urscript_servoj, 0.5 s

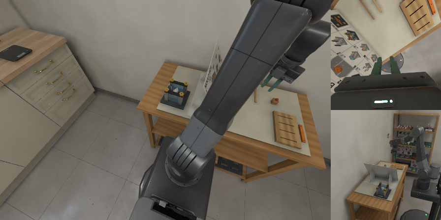R joints 24 26 84 1 69 8, 461 -246 287, 0 1 -100, -53 -85 -1, 23. Torso joints 498. Base. Camera -102 25 728, 53 20 -82, 35 -94 0
servoj([0.4165, 0.4617, 1.4718, 0.0112, 1.2102, 0.1406])
rq_move(203)
set_torso([0.498])
set_base([0.000, 0.000, 0.0000])

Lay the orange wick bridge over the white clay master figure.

servoj([0.6194, 0.7188, 1.3037, -0.0011, 1.1217, -0.2688])
set_base([0.000, 0.000, -0.0001])
